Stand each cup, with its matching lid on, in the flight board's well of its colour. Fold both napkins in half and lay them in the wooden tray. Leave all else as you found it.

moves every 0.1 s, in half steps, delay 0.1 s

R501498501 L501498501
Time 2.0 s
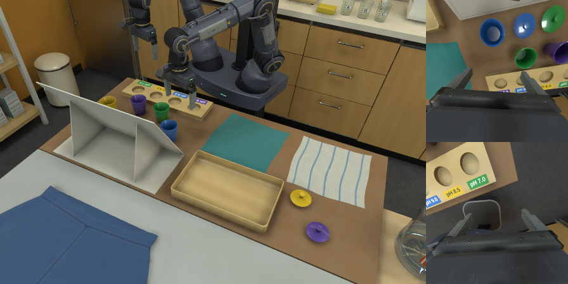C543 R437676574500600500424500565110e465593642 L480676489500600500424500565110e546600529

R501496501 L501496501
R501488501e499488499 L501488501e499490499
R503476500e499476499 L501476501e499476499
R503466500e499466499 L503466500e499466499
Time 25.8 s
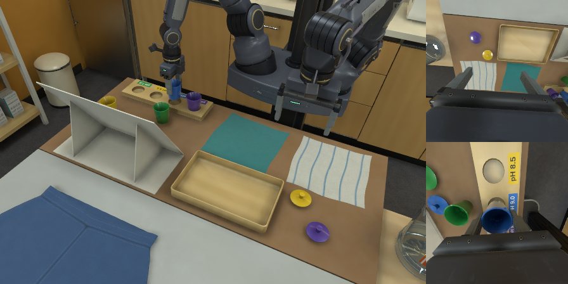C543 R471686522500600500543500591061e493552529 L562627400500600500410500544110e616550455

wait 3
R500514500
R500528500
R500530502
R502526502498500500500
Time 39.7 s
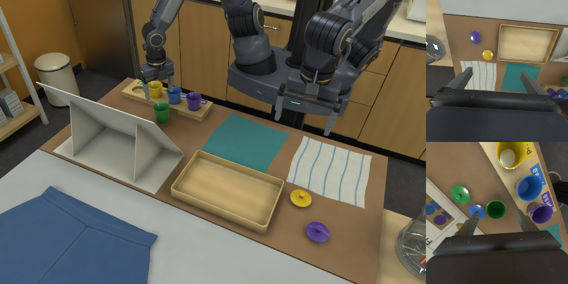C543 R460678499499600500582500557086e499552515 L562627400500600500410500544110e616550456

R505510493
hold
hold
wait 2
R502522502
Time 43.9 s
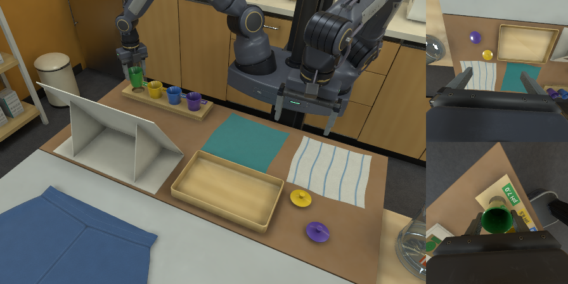C543 R430685541500600499582500557061e478564532 L562627401500600500410500544110e616550455

R502500502
hold
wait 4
R504514499
R504528499
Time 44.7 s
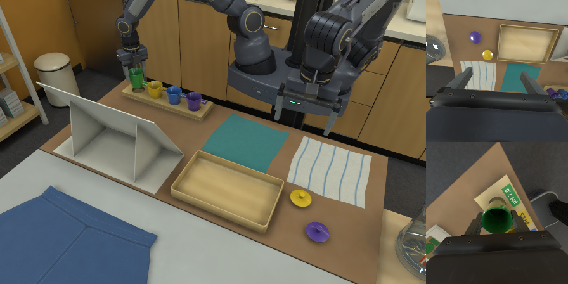C543 R430686541500600500582500557061e477565532 L562627401500600500410500544110e616550455

R502530500
R502524502
R504520501
R502518502
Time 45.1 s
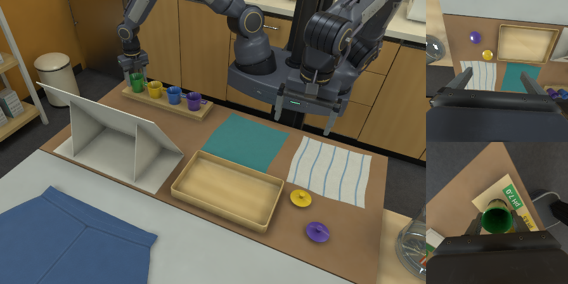C543 R431692541500600500582500557061e474569531 L562627401500600500410500544110e616550455

R502510502
R502502502
hold
hold
R502498502
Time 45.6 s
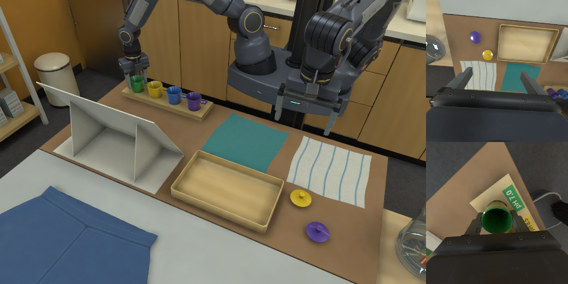C543 R431695541500600500582500557061e473570531 L562627401500600500410500544110e616550455

hold
hold
hold
R502498502500500500517
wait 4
R502498500
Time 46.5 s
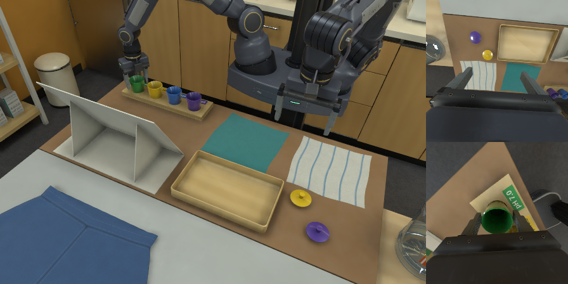C543 R431695541500600500582500557077e473570531 L562627401500600500410500544110e616550455

hold
hold
hold
R502476502 L512516491
R502452502 L522538479
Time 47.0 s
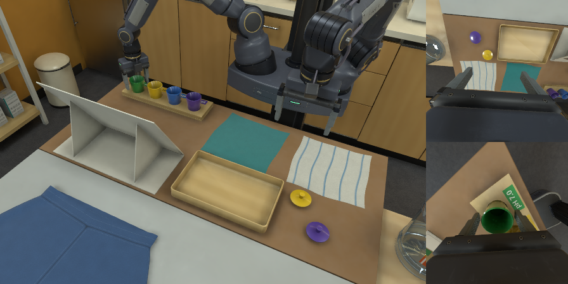C543 R431695541500600500582500557078e473570531 L562627401500600500410500544110e616550455

R504436499 L534560468
R502434500 L537574464500500502481
R500442500 L541582459
R502458502 L541582459500500500460
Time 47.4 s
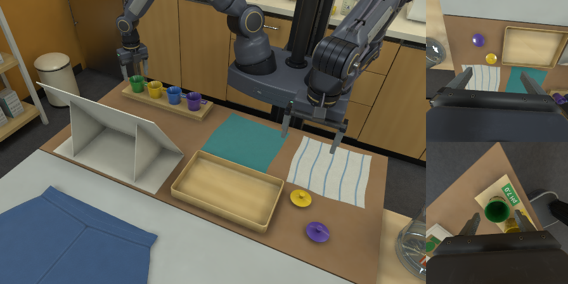C543 R431683541500600499582500557078e479563532 L568639394500600500410500544110e616554450

R502488502 L542578457
R502512502 L545574452498498500460
R502514502 L547574449498498500460
R502504502 L546574454498500500460
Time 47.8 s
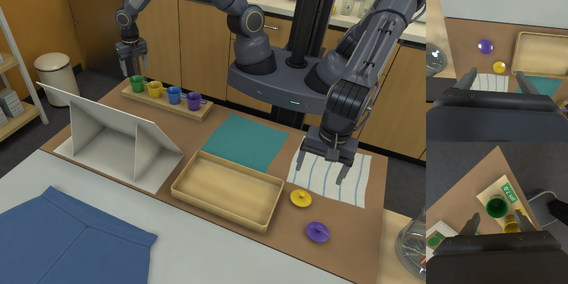C543 R431679541500600500582500557078e481561533 L577657384500600500410500543084e616561441

L541578461500500500470
L531576471
L519566482
L511554492
